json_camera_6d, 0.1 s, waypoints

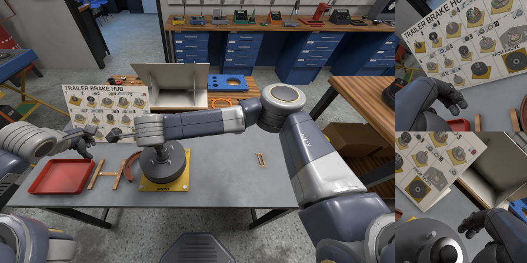R -141 45 566, -1 64 77, -17 -76 63, 78, tips 15 0 124, 24 93 125, 6 93 126, -10 42 58, -22 41 52. L -393 69 549, -1 64 77, 39 71 -59, 41, tips 15 -21 125, 24 -79 126, 6 -77 126, -10 -40 66, -22 -39 60. Base. Head 0 50. Camera 678, 0 -64 -77
{"right": {"position": [-0.141, 0.045, 0.566], "rotation": [-0.986, 0.125, -0.115, -0.169, -0.761, 0.627], "gripper": 0.078, "thumb": [0.015, 0.000, 0.124], "index": [0.024, 0.093, 0.125], "middle": [0.006, 0.093, 0.126], "ring": [-0.010, 0.042, 0.058], "little": [-0.022, 0.041, 0.052]}, "left": {"position": [-0.393, 0.069, 0.549], "rotation": [0.921, -0.290, 0.259, 0.388, 0.709, -0.588], "gripper": 0.041, "thumb": [0.015, -0.021, 0.125], "index": [0.024, -0.079, 0.126], "middle": [0.006, -0.077, 0.126], "ring": [-0.010, -0.040, 0.066], "little": [-0.022, -0.039, 0.060]}, "base": [0.000, 0.000, 0.000], "head": [-0.001, 0.871]}

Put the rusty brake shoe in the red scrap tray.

{"right": {"position": [-0.106, 0.039, 0.543], "rotation": [-0.985, 0.126, -0.115, -0.170, -0.759, 0.629], "gripper": 0.076, "thumb": [0.015, 0.001, 0.125], "index": [0.024, 0.092, 0.125], "middle": [0.006, 0.092, 0.126], "ring": [-0.010, 0.041, 0.065], "little": [-0.021, 0.040, 0.058]}, "left": {"position": [-0.386, 0.066, 0.562], "rotation": [0.849, -0.399, 0.345, 0.528, 0.658, -0.537], "gripper": 0.027, "thumb": [0.015, -0.025, 0.125], "index": [0.024, -0.067, 0.126], "middle": [0.006, -0.066, 0.126], "ring": [-0.010, -0.040, 0.067], "little": [-0.021, -0.039, 0.060]}, "base": [0.000, 0.000, -0.001], "head": [0.009, 0.865]}
